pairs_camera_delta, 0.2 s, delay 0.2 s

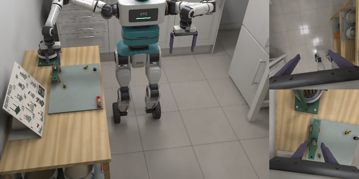R -563 -180 2056, -1 75 66, 99 -9 12, 60. L 294 -246 1837, -1 75 66, -99 10 -13, 128. Base. Camera 1354, 1 -75 -66

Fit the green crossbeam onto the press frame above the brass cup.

R: position x=+0 y=+38 z=+33 rotation rx=-0.1 ry=-0.1 rz=+0.1 | L: position x=+0 y=+0 z=+0 | base forward=+0 left=+0 turn_left=+0.0
